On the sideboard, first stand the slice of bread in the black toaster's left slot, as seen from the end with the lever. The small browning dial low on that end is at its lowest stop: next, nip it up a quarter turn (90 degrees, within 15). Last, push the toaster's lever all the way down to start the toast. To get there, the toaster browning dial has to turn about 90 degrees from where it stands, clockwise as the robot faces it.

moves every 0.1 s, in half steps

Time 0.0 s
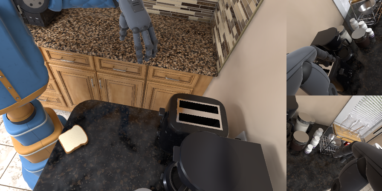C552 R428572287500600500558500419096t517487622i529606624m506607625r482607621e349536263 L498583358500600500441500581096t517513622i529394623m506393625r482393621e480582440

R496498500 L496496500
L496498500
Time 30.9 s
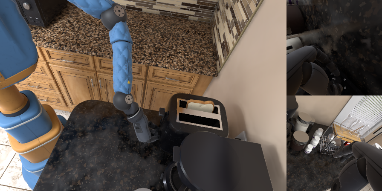C552 R428571287500600500559500419096t517487622i529606623m506607625r482607621e350522260 L527665326578556527500456590007t516470623i525438624m506455564r486457557e479582397

L495498496537498498500
L495500496538498496500
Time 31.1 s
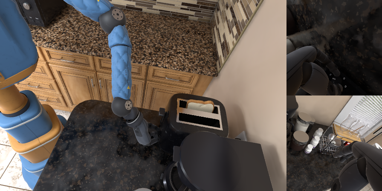C552 R428571287500600500559500419096t517487622i529606623m506607625r482607621e350522260 L527665326578551535499444583007t516470623i525438625m506455564r486457557e479582391

L496500494538498496500
L495500496538498496500
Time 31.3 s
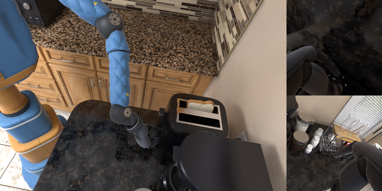C552 R428571287500600500559500419096t517487622i529606623m506607625r482607621e350522260 L527665325579544543497432574007t516470623i525438624m506455564r486457557e477583384

L497500496538498496500
L497500496530498497500
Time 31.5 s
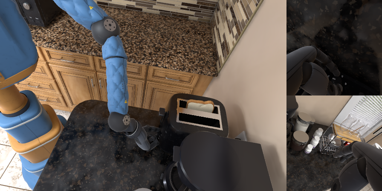C552 R428571287500600500559500419096t517487622i529606623m506607625r482607621e350522260 L527665325579536549496423563007t516470623i525438624m506455564r486457557e474584376

L497500496524498496500
L496498498516498499500
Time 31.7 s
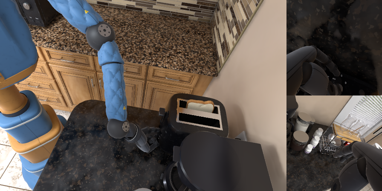C552 R428571287500600500559500419096t517487622i529606623m506607625r482607621e351522260 L527665325579530553494417555007t516470623i525438624m506455564r486457557e470585371

hold
hold
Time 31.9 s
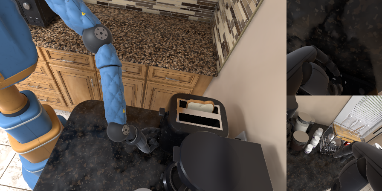C552 R428571287500600500559500419096t517487622i529606623m506607625r482607621e351522260 L527665325579528555494415553007t516470623i525438624m506455564r486457557e469585369

hold
Lt502492498i499507498
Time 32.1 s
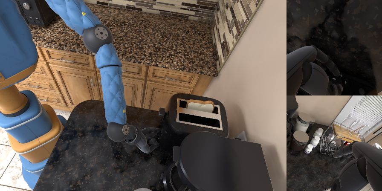C552 R428571287500600500559500419096t517487622i529606623m506607625r482607621e351522260 L527665325579529554494415553007t516470623i525438624m506455564r486457557e469585369

Lt501498500i500502500
Lt500501500i500499500
Lt500501500i500499500
Lt500502500i500498500
Lt500502500i500498500
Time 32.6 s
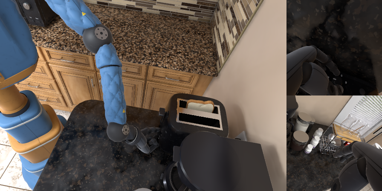C552 R428571287500600500558500419096t517487622i529606623m506607625r482607621e350522260 L527666325579529554494415553011t516473624i525436625m506455564r486457557e469585369

Lt500504500i500496500m500501502r500501502
L497496501501500498500i500496500m500501505r500501505
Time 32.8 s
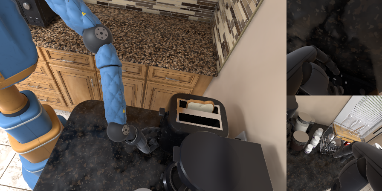C552 R428571287500600500558500419096t517487622i529606623m506607625r482607621e350522260 L527665325579529554494415553014t516475624i525433625m506456565r487458558e469585369

Lm500501507r500502506
Li500498500m500500507r500501506
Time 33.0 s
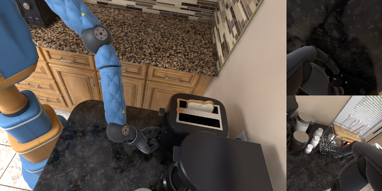C552 R428571287500600500559500419096t517487622i529606623m506607625r482607621e350522260 L527665325579528555494415553016t516477624i525432625m506457570r487459562e469585368

L492496503m500500505r500501505
L478492505496500500500m500500503
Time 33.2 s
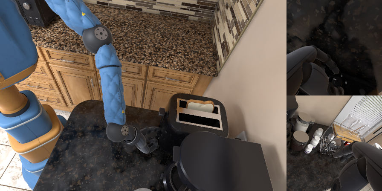C552 R428571287500600500559500419096t517487622i529606623m506607625r482607621e350522260 L526665325579528554494415553017t516477624i526431625m506456573r487460566e469585369

L465488508493500501500m500500502
L467486508487500500500
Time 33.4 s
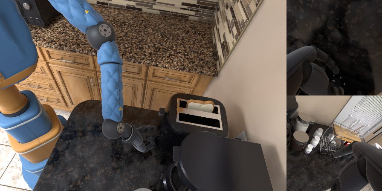C552 R428571287500600500559500419096t517487622i529606623m506607625r482607621e351522260 L522664326579531553494417556017t516477624i526431625m506456574r487460566e472585373

L475486506480500499500
L479486506479500498500
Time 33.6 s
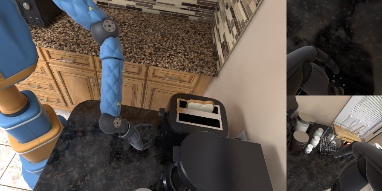C552 R428571287500600500559500419096t517487622i529606623m506607625r482607621e350522260 L520663326579535550494422563017t516477624i526431625m506456575r487460566e474584378

L480488504480498499500
L482488505482498500500
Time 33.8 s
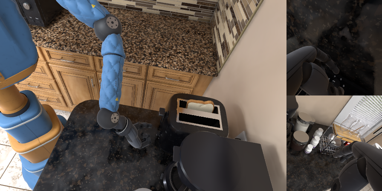C552 R428571287500600500559500419096t517487622i529606623m506607625r482607621e350522260 L518662326579538548494427568017t516477624i526431625m506456575r487460566e476583382

L485490504485500499500
hold
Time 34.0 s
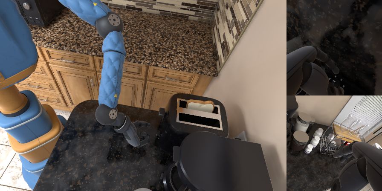C552 R428571287500600500559500419096t517487622i529606623m506607625r482607621e350522260 L517662327579541546494431572017t516477624i526431625m506456575r487460566e477583386

L496496500
hold
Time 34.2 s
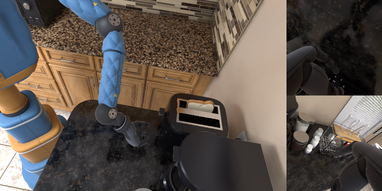C552 R428571287500600500559500419096t517487622i529606623m506607625r482607621e350522260 L517662327579541546494431572017t516477624i526431625m506456575r487460566e477583386

hold
L496486505491500500500t501496500i500503500
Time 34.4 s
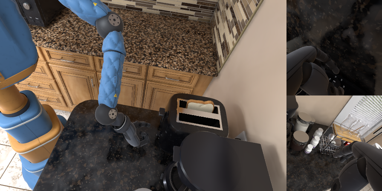C552 R428572287500600500559500419096t517487622i529606623m506607625r482607621e350522260 L517662326579541546494431572017t516477624i526431625m506456575r487460566e477583386

L496478509482500500500t501495500i500505500e515484529
L497472512474498499500t500495500
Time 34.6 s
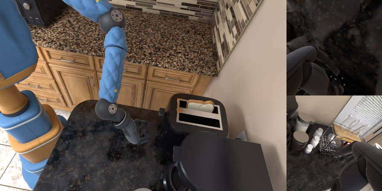C552 R428571287500600500559500419096t517487622i529606623m506607625r482607621e351521260 L517659327579545542494438578011t517473624i525434625m506456575r487460566e479581390

L497464512470498499500t500496500i500505500
L495462515467500499500t500496500i500505500
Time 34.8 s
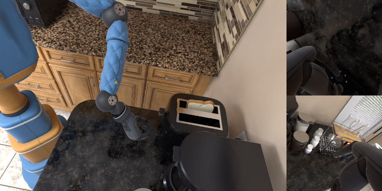C552 R428571287500600500559500419096t517487622i529606623m506607625r482607621e351521260 L517656329579550537493448585008t517471624i525437625m506456575r487460566e481579396

L495462515465500499500t500496500i499505500
L495462515464500500500t500496500i500505500
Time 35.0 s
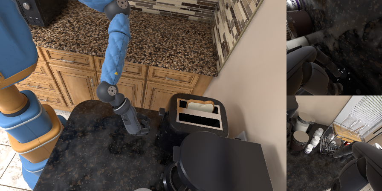C552 R428571287500600500559500419096t517487622i529606623m506607625r482607621e350521260 L516652330579554530493460591004t517468624i525440625m506456575r487460566e482577403

L495462515464500500500t500496500i500505500
L497462514465498499500t500496500i500506500
